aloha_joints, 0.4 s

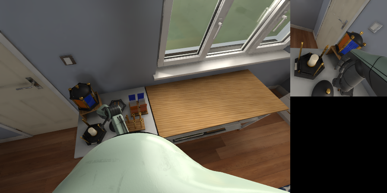R joints -16 0 106 18 -71 -26, 527 212 959, 3 3 -100, 74 67 4, 30, tips 19 32 149, 31 81 150, 8 81 150, -13 48 79. Torso joints 818. Base. Camera 101 -13 1787, 56 -10 -82, -18 -98 0
[-0.286, 0.007, 1.842, 0.307, -1.231, -0.461, 0.26, 0.019, 0.032, 0.149, 0.031, 0.081, 0.150, 0.008, 0.081, 0.150, -0.013, 0.048, 0.079, 0.818, 0.000, 0.000, 0.000]

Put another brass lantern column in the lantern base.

[-0.031, -0.071, 1.934, 0.430, -1.348, -0.691, 0.27, 0.019, 0.032, 0.149, 0.030, 0.081, 0.150, 0.008, 0.081, 0.150, -0.013, 0.048, 0.079, 0.818, 0.000, 0.000, 0.000]
